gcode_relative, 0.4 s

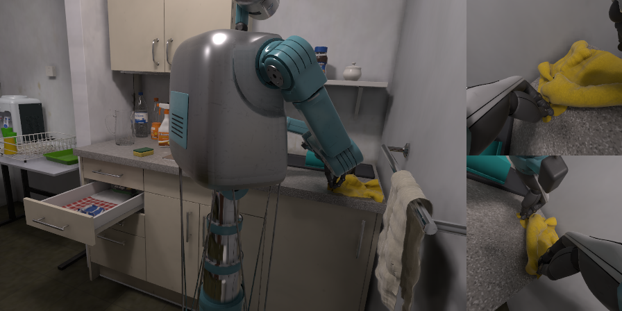R 461 -29 331, 3 -1 -100, 94 -34 3, 0, tips 13 42 124, 21 47 125, 4 49 125. L 608 42 315, 3 -2 -100, -79 62 -3, 0, tips 12 -49 122, 21 -41 122, 4 -50 125. Base. Camera -395 -807 706, 44 86 -25, 89 -45 5

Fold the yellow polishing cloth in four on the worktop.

T1 G91 G1 X1.7 Y2.4 Z21.2 A0.1 B-0.1 C3.3 S0.0
T2 G91 G1 X-15.6 Y18.1 Z27.9 A-0.1 B0.0 C2.4 S0.0
T2 M100 (thumb) -0.2 0.8 0.9
